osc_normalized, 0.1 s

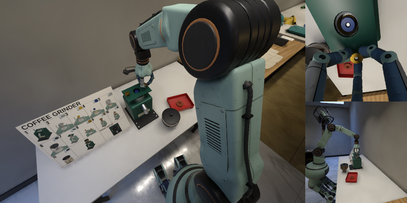R 493 50 992, 0 -1 -100, 85 -53 0, 18, tips 0 -16 146, 16 4 146, -13 12 146. Base. Head -22 53. Camera 44 183 1452, 55 -22 -80, -37 -93 0

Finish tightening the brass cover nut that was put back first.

[0.000, 0.000, 0.000, 0.000, 0.000, 0.000, 0.87, 0.000, -0.050, 0.019, 0.075, 0.019, 0.025, -0.050, 0.056, 0.025, 0.000, 0.000, 0.000, 0.000, 0.000]
